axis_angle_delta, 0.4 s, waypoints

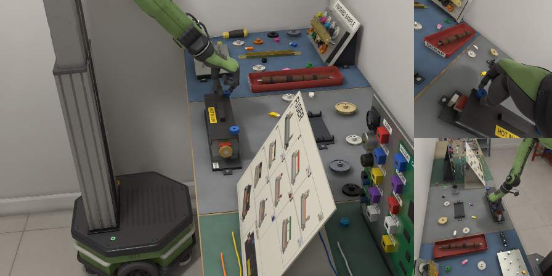R 374 -379 99, 0 0 -100, 100 -5 0, 7, tips 4 30 124, 20 59 125, 6 44 70, -10 41 63. Base. Camera 175 -1815 843, 8 84 -53, 99 -13 -6

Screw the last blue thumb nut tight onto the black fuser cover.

position: 0.0 -0.2 0.1; rotation: -0.33 0.03 -0.94 0.4; gripper: 1.5; thumb: 1.1 -0.5 0.0; index: -0.5 0.8 0.0; middle: 0.0 0.0 0.0; ring: 0.0 0.0 0.0
base: 0.0 0.0 0.0
